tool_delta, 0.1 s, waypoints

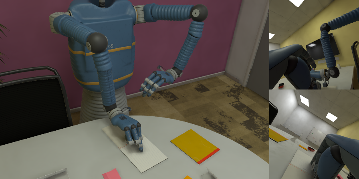R 60 1033 1040, 36 73 -58, 39 -68 -62, 0, tips 37 70 129, 31 80 199, 11 70 120, -18 65 106. L 93 879 1382, -67 55 -50, 17 77 62, 62, tips 27 -31 198, 36 -119 200, 7 -120 199, -22 -118 194. Camera 1051, 2 53 85, 100 -3 0

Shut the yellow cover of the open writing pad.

R524452469500500500500t500500500i500496499m500500500r500500500 L500500500500499500492t500496500i501505500m500505500r500504500
